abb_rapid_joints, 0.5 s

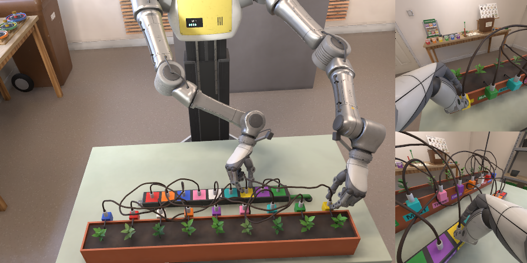R joints 62 -1 -93 58 21 -83 162, 701 110 60, 45 23 -86, 50 -87 3, 9, tips 16 32 134, 16 69 136, 7 47 80, -11 44 71. L joints 52 43 -48 50 90 -39 8, 826 357 124, 1 -46 -89, -100 0 -1, 10, tips 15 -32 134, 16 -70 136, 7 -47 75, -11 -44 70. Torso joints 803. Base. Camera 1483 -13 995, -76 -3 -65, 1 100 -6
T_ROB_R: MoveAbsJ [61.6,-0.9,-92.6,58.4,20.7,-83.4,162.0], vmax, fine, tool0;
T_ROB_R: g_MoveTo 9.5;
T_ROB_R: Set_thumb [15.5,32.3,134.2];
T_ROB_R: Set_index [16.4,68.8,135.5];
T_ROB_R: Set_middle [7.0,47.1,80.3];
T_ROB_R: Set_ring [-10.6,43.6,71.0];
T_ROB_L: MoveAbsJ [52.4,43.2,-48.2,49.8,90.3,-39.2,7.8], vmax, fine, tool0;
T_ROB_L: g_MoveTo 10.2;
T_ROB_L: Set_thumb [15.4,-31.7,134.4];
T_ROB_L: Set_index [16.4,-69.5,135.9];
T_ROB_L: Set_middle [6.8,-46.6,75.5];
T_ROB_L: Set_ring [-10.9,-43.6,70.3];
Set_torso [803.4];
Set_base [0.0,0.0,0.0];

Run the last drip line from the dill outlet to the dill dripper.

T_ROB_R: MoveAbsJ [61.8,6.1,-90.0,74.7,19.4,-92.5,162.4], vmax, fine, tool0;
T_ROB_R: g_MoveTo 18.1;
T_ROB_R: Set_thumb [14.6,26.3,134.2];
T_ROB_R: Set_index [16.4,74.8,135.5];
T_ROB_R: Set_middle [6.9,47.1,80.3];
T_ROB_R: Set_ring [-10.7,43.5,71.1];
T_ROB_L: MoveAbsJ [49.6,45.1,-37.5,54.5,82.9,-46.3,9.8], vmax, fine, tool0;
T_ROB_L: g_MoveTo 17.2;
T_ROB_L: Set_thumb [14.5,-26.9,134.4];
T_ROB_L: Set_index [16.5,-74.5,135.9];
T_ROB_L: Set_middle [6.8,-46.6,79.3];
T_ROB_L: Set_ring [-10.9,-43.5,70.5];
Set_base [0.1,0.2,0.0];
